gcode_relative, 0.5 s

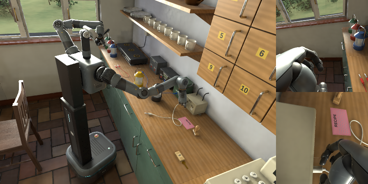R 601 -609 945, 49 15 -86, -68 -55 -48, 7, tips 13 30 106, 25 63 109, 6 45 65, -14 42 57. L 402 282 1234, 41 -5 -91, 4 -100 7, 13, tips 17 -26 107, 26 -67 109, 6 -44 75, -13 -40 67. Base. Camera -613 -1146 1892, 61 55 -57, 70 -71 7

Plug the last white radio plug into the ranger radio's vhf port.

T1 G91 G1 X-61.1 Y26.3 Z36.4 A0.0 B0.0 C0.0 S13.5
T1 M100 (thumb) 2.6 -0.6 -0.3
T1 M100 (index) 0.0 0.1 0.5
T1 M100 (middle) 0.0 -0.3 6.7
T1 M100 (ring) 0.4 -1.8 6.7
T2 G91 G1 X0.0 Y0.0 Z0.0 A0.0 B0.0 C0.0 S13.1
